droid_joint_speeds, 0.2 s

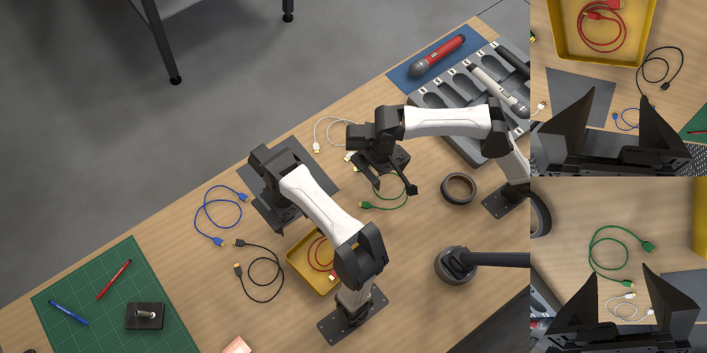R joints 51 38 59 89 91 51, 278 15 904, -4 -8 -100, -1 100 -8, 75. L joints -3 6 89 86 91 0, 308 316 961, -3 1 -100, -5 100 1, 75. Camera 8 553 2045, 38 -21 -90, -56 -82 -4

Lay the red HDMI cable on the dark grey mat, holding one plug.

[0.00, 0.00, 0.00, 0.00, 0.00, 0.00, 0.00, 0.00, 0.00, 0.00, 0.00, 0.00, 0.00, 0.04]
